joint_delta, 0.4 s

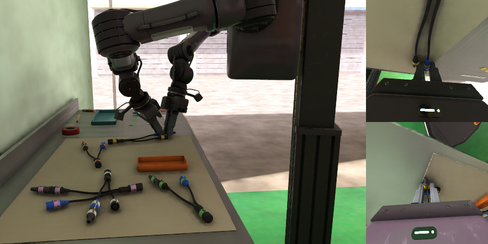R joints 93 55 -122 130 -44 -20 -69, 355 -119 842, 17 29 -94, -69 72 10, 15. L joints 78 15 -100 87 -57 16 24, 379 -95 843, -33 -43 -84, 68 -73 10, 16. Torso joints 728. Base. Camera 39 1026 1136, 22 -95 -22, -97 -22 0

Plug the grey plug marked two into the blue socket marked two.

R511500502508465514525485 L493497503501509507498484 B500500500
